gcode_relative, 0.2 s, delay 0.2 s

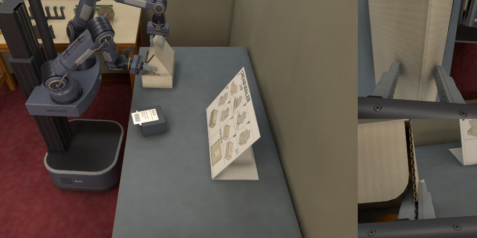R 505 -12 901, 98 0 -19, 0 -100 0, 2. L 508 106 967, -10 1 -99, -99 1 10, 49. Base. Camera 708 -1362 1873, -4 71 -70, 100 6 0

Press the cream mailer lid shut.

T1 G91 G1 X0.0 Y0.0 Z0.0 A0.0 B0.0 C0.0 S0.2
T2 G91 G1 X1.7 Y-0.4 Z-0.3 A-0.3 B-2.6 C0.1 S41.0
